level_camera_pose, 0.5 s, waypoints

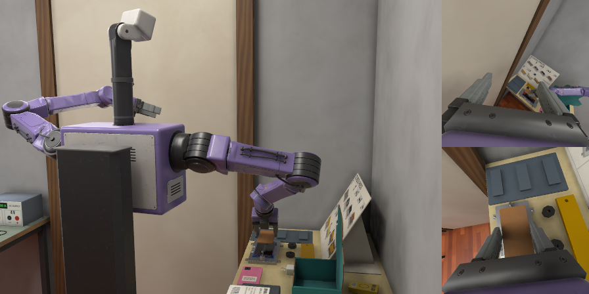R 169 567 1628, 12 82 56, 98 0 -20, 59. L -272 114 1825, 91 32 24, 32 -20 -93, 94. Base. Camera 1446, 0 14 99, 100 1 0
R542642657512582556598500480059 L432529706591532524532480407094 B500500500

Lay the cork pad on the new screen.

R541649655511582556598500480055
